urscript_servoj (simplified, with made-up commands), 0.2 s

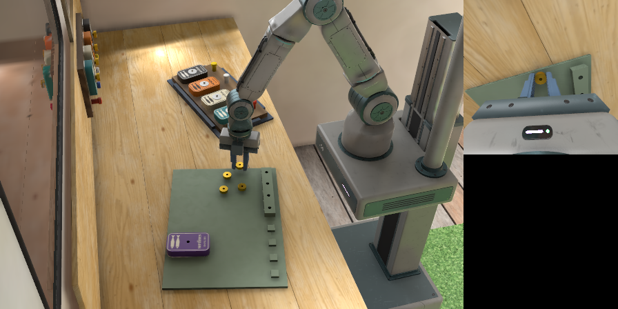R joints 0 24 -5 129 5 27 -74, 456 -28 32, 0 0 -100, -90 43 0, 23. Torso joints 489. Base. Camera 767 1180 1174, -17 -73 -66, -97 24 -1
servoj([0.0044, 0.4196, -0.0817, 2.2429, 0.0847, 0.4685, -1.2835])
rq_move(202)
set_torso([0.489])
set_base([0.000, 0.000, 0.0000])

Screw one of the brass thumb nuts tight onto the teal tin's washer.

servoj([0.0210, 0.3221, -0.0870, 2.2243, 0.0578, 0.5877, -1.3114])
rq_move(205)
set_base([0.000, 0.000, -0.0004])
